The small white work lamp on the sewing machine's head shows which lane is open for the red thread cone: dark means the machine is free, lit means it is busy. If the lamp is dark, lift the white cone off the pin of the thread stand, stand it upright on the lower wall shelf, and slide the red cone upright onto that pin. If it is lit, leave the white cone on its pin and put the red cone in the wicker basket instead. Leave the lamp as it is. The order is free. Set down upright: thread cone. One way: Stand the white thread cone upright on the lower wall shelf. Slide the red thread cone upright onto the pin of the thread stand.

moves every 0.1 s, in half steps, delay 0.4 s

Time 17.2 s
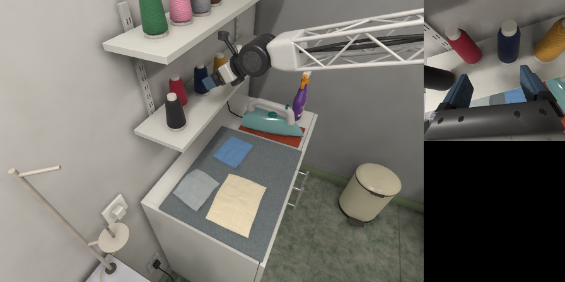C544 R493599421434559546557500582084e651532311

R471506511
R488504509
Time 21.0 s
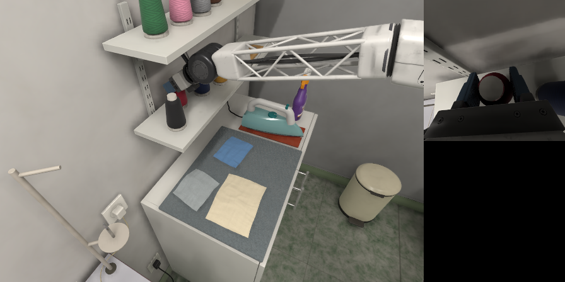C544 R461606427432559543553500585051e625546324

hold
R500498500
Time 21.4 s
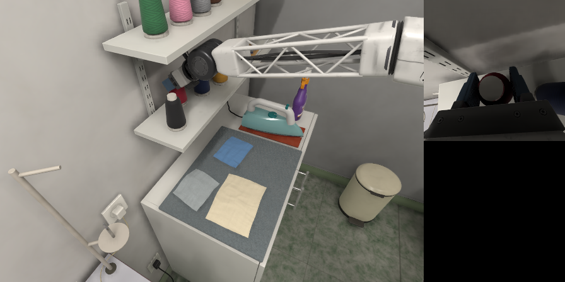C544 R461603427432559543553500585051e626546324

R508498495
R519496488
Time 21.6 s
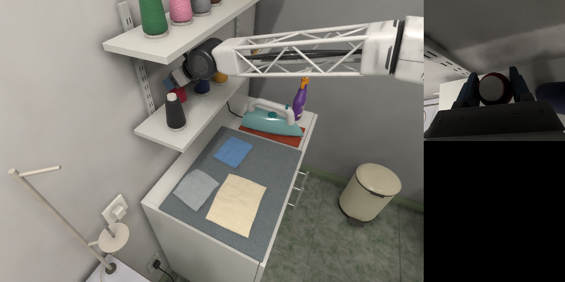C544 R461602427432559543553500585051e626546324

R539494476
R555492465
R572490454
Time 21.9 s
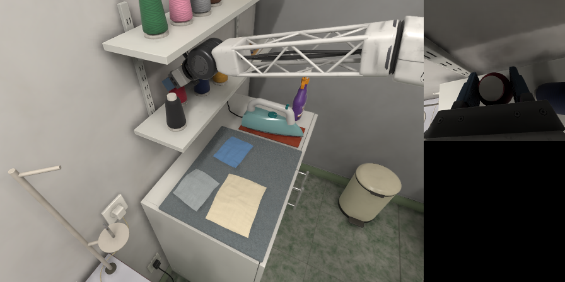C544 R461602427432559543553500585051e626545324

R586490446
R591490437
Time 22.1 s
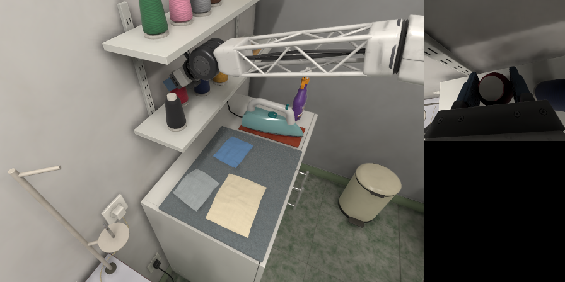C544 R464602426431559543553500585052e630543322

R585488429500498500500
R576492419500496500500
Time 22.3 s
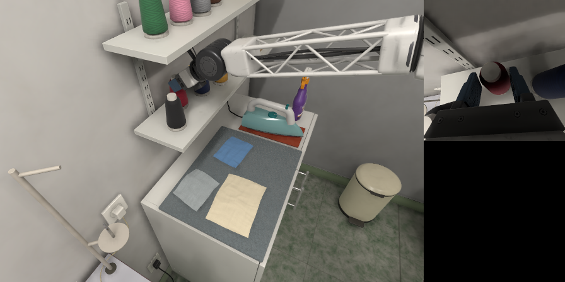C544 R470601421431559543553500585052e637539317

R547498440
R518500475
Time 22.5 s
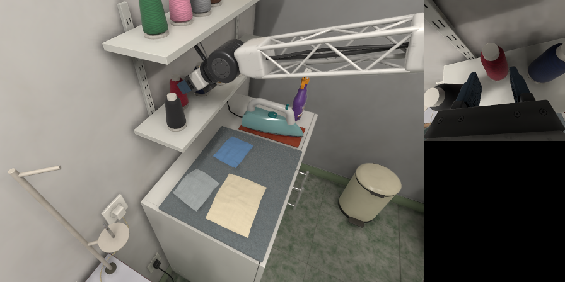C544 R480600415431558543553500585048e646534312

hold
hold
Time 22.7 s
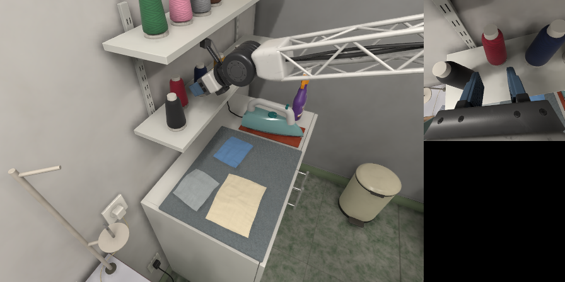C544 R489599407431558543552500585043e655529305

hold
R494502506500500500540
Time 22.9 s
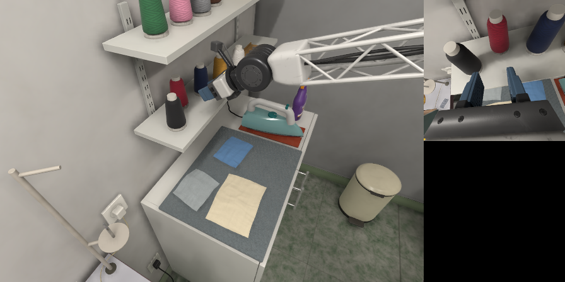C544 R493599402430558542552500586043e657528303

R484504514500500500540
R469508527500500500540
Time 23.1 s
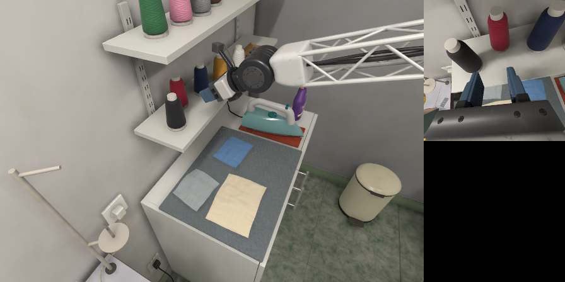C544 R493599402430558542552500586043e657528303

R457510537500502500540
R447514547500502500531
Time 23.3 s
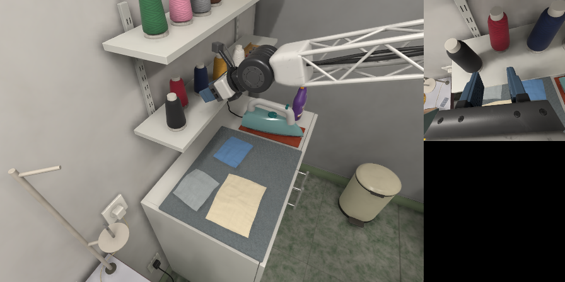C544 R493599402430558542552500586043e657528303

R444512550
R441514551
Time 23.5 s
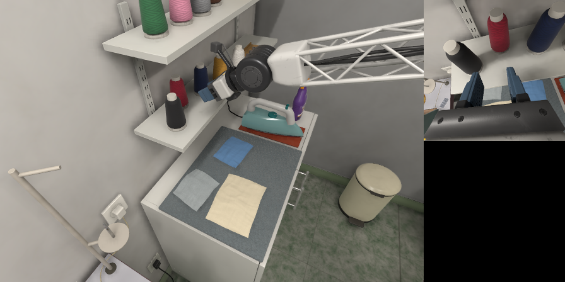C544 R491599404430558542552500586045e654530306

R442512549
R446514544500502500500
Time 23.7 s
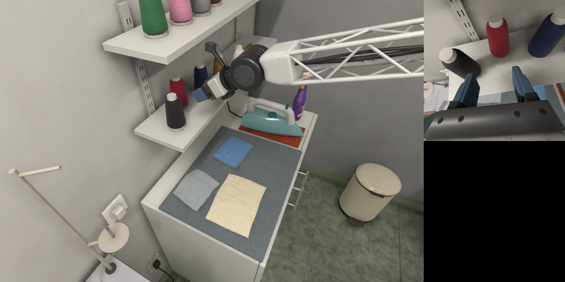C544 R485600408431558542552500585074e648532309

R450512537
R452512532
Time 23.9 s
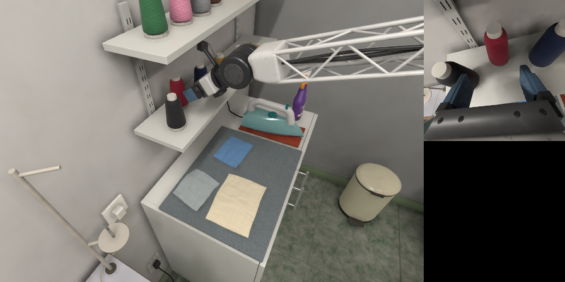C544 R479602413431558543552500585083e642536314

R457510529
R467508522
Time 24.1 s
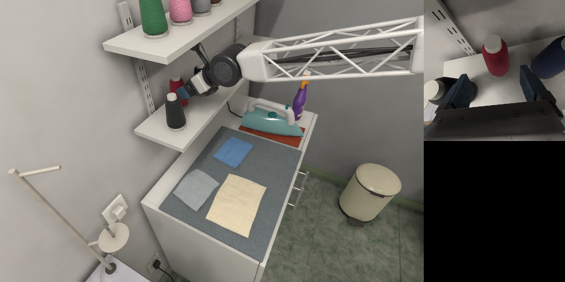C544 R474603417431559542552500585083e638538316

R477504515
R489502507
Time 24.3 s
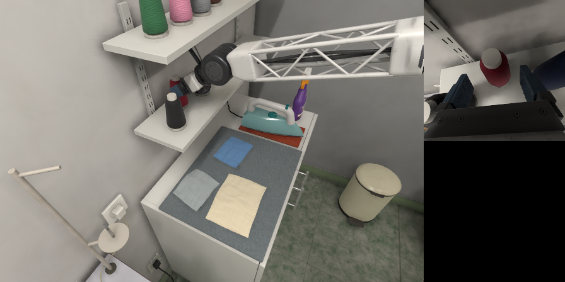C544 R468604422431559543553500585083e631543321

hold
hold
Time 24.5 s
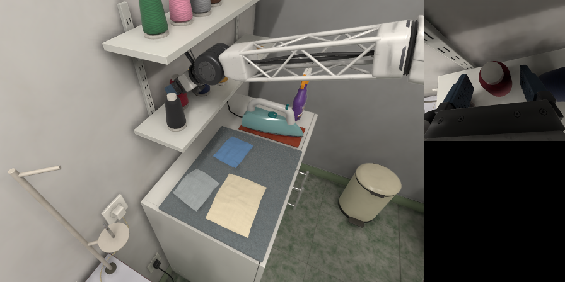C544 R464605425431559543553500585083e629544322

R500500500500500500462
hold
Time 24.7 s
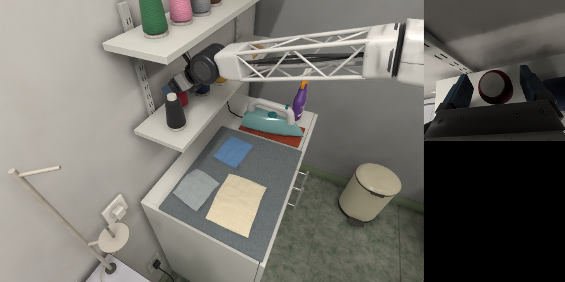C544 R462606426431559543553500585083e626546324

hold
hold
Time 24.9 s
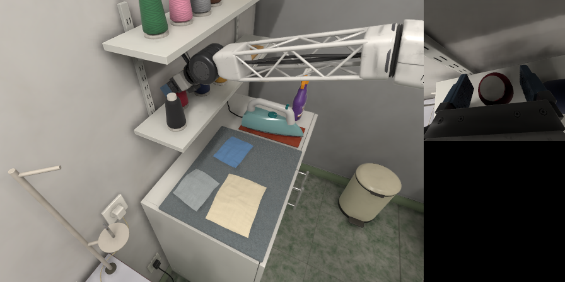C544 R461606427431559543553500585083e626546324

hold
hold
hold
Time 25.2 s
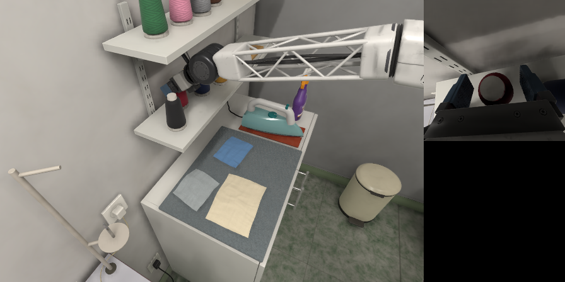C544 R461606427431559543553500585071e626546324

hold
R500500500500500500492
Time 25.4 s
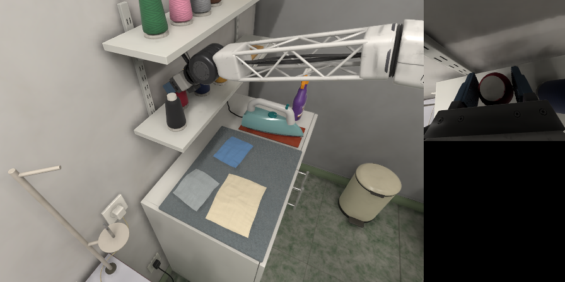C544 R461606427431559543553500585051e626546324

hold
hold
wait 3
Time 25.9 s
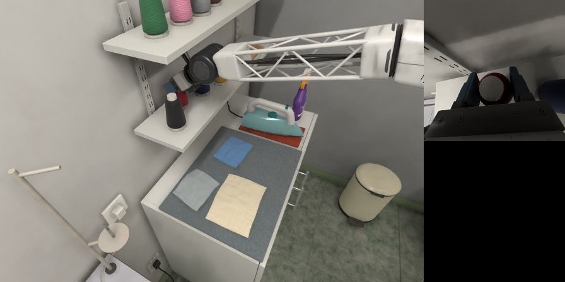C544 R461606427431559543553500585051e626546324

R500494500
R500486500
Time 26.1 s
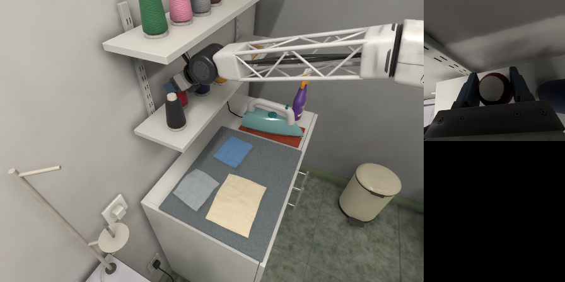C544 R461606427431559543553500585051e626546324

R500482500
R500484500
R500490500
R500494500
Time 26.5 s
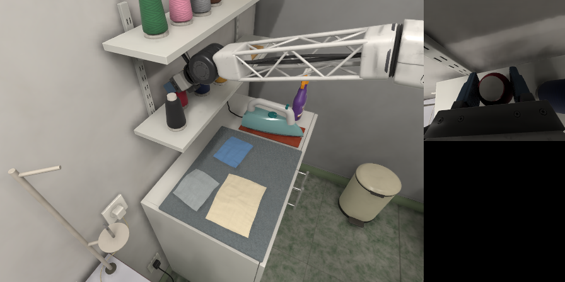C544 R461605427431559543553500585051e626546324

hold
hold
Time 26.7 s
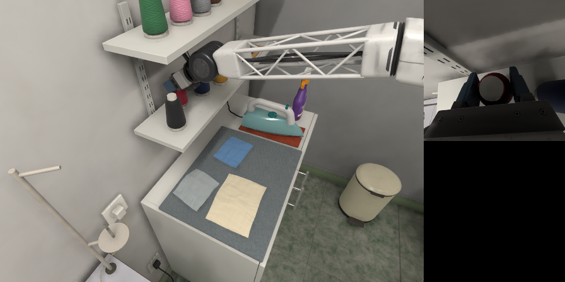C544 R461603427431559543553500585051e626546324

R508498495
R519496488
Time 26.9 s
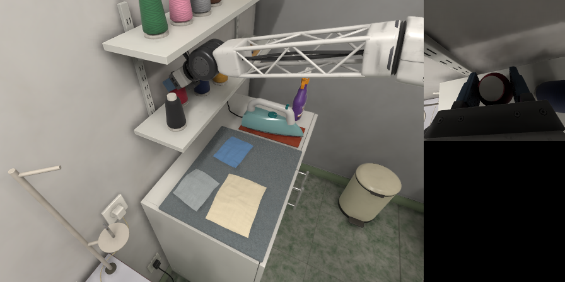C544 R461602427431559543553500585051e626546324

R539494476
R555492465
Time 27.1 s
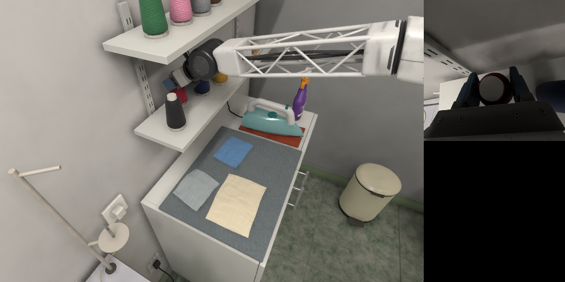C544 R461602427431559543553500585051e626546324

R575486453
R586488444
